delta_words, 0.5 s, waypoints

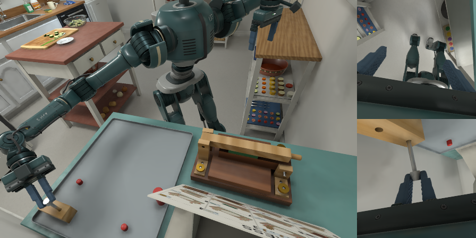R -430 493 199, 57 50 -66, 76 1 66, 17. L 305 327 734, 0 100 0, -81 0 -59, 110. Base. Camera 613, -7 70 71, 100 10 0

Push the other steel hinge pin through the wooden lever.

R right 12 up 62 away 7 tipaway 1 ccw 2 tipleft 1 close 17 L right 0 B500500500
